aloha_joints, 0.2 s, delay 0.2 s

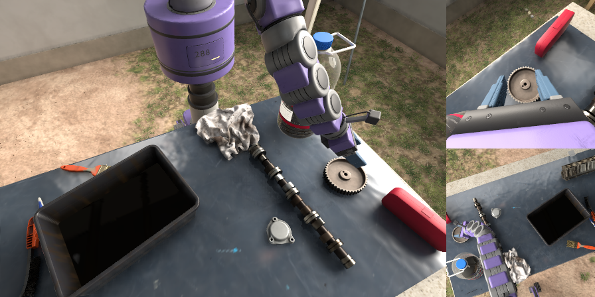R joints -14 26 7 14 59 13 74, 744 233 132, 33 59 -73, 88 -48 0, 60. Torso joints 174. Base. Camera 979 -230 693, -56 19 -80, 37 93 -4
[-0.248, 0.446, 0.117, 0.244, 1.035, 0.231, 1.292, 0.64, 0.174, 0.000, 0.000, 0.000]

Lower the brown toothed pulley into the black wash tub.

[-0.277, 0.487, 0.116, 0.217, 1.083, 0.222, 1.286, 0.64, 0.174, 0.000, 0.000, 0.000]
